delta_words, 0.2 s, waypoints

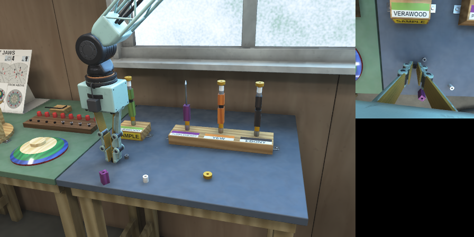R -231 487 840, 0 100 0, 92 0 -39, 15. Base. Camera 515, -2 41 91, 100 5 0

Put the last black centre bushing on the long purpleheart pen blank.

R right 1 up 5 close 7 B500500500
